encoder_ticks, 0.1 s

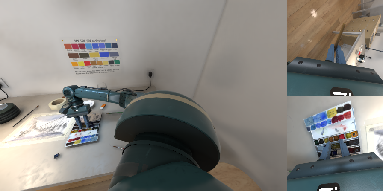R joints 56 48 -47 70 81 -106 80, 489 -350 29, -22 25 -94, 89 44 -9, 28. L joints -10 43 34 137 53 -90 79, 395 395 147, 71 -2 -70, 64 -39 66, 8. Torso joints 286. Base. Head -74 33. Camera 53 -86 484, 23 -81 -55, -96 -27 0
2681,2591,1515,2847,2973,846,2960,28,1939,2535,2439,3604,2652,1029,2951,8,286,0,0,2048,1203,2426

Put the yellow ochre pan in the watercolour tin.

2664,2598,1539,2827,3009,860,2925,0,1939,2536,2439,3604,2652,1029,2951,0,286,0,0,2048,1203,2426
